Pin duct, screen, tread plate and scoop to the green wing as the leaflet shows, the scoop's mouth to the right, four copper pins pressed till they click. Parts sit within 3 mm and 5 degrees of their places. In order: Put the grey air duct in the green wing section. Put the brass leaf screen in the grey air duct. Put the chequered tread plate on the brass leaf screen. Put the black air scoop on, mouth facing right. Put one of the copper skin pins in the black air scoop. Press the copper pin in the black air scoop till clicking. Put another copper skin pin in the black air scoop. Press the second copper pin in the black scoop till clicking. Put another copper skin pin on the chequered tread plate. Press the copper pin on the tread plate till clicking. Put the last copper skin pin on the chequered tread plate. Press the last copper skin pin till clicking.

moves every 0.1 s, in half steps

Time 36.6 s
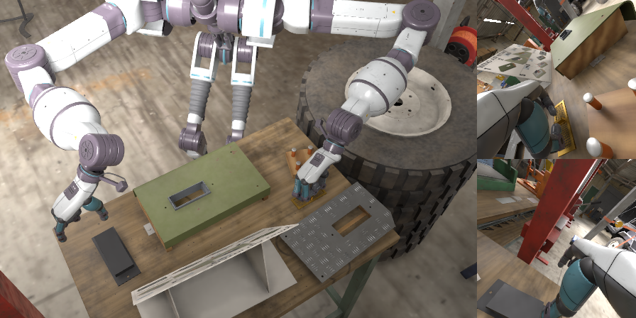C553 R391783403498600498417497444063t522500653i522613655m509554593e343740510 L554817448509596474577509563009t524463634i526421636m509445593e640739562

Rt500510500i500490500 L500522500
Rt500506500i500496500 L500512500
Rt500505500i500497500 L500506500
Rt499500500i500499500 L500506500
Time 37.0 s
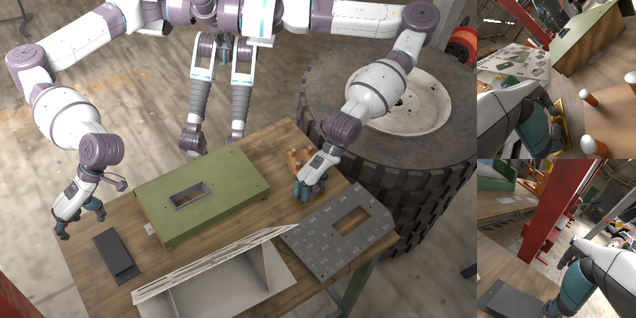C553 R391783403498600498417497444052t522508653i522606655m509554593e343740510 L554819448509596474577510563009t523462633i526421636m509445593e640739561

Rt500507500i500492500m500500498
Rt500502500i500499500m499500500
Rt500504500i500497500 Lt501500501i500501500
Rt500499500i500504500m500500501 Lt501497501i500505500
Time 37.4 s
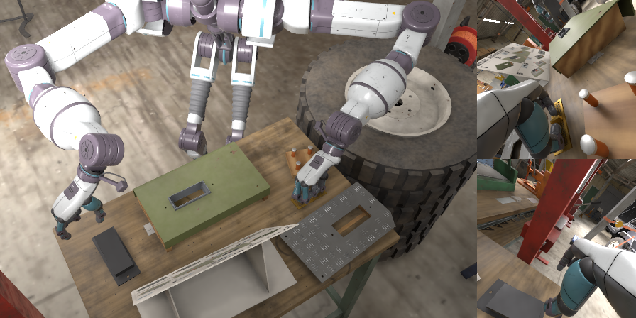C553 R391783403498600498417497444047t521511653i522603655m508554593e343740510 L554819448509596474577509563008t523462633i526421636m509445593e640739561

Lt501496501
Rt500499500 Li501505500
Lt501497500i501505500
Li500505500
